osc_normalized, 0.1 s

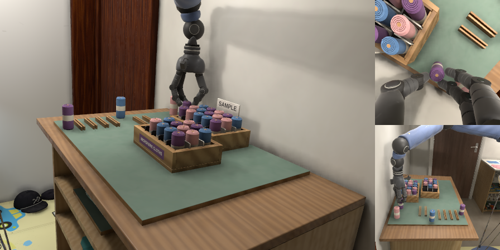R 827 211 91, 0 -1 -100, -75 66 0, 26, tips 0 -29 176, 15 26 178, -15 11 178. Base. Camera 479 -918 339, 29 92 -28, 96 -28 8

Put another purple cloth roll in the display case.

[0.000, 0.000, 0.000, 0.000, 0.000, 0.000, 0.68, 0.000, 0.000, 0.000, 0.000, 0.000, 0.000, 0.000, 0.009, 0.000, 0.000, 0.000, 0.000]
